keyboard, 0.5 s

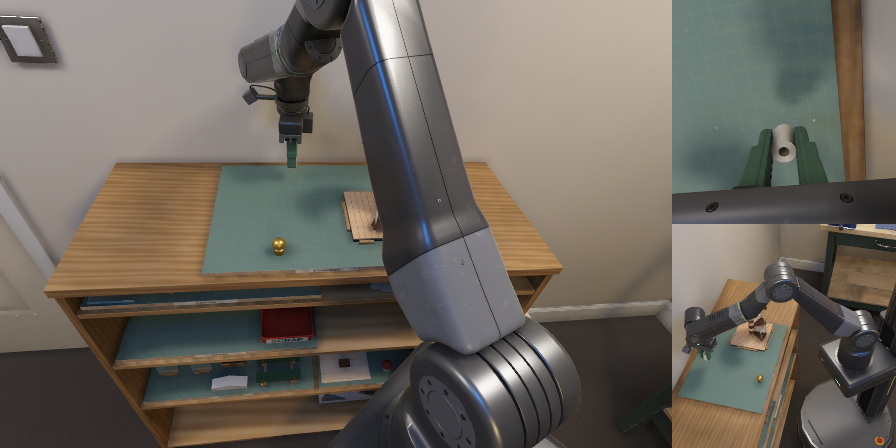R -68 478 743, 0 100 0, -2 0 100, 19. Base. Camera 1409, 5 67 74, 100 -7 0

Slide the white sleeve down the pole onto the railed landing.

> d79 r111 s24 q1 x18
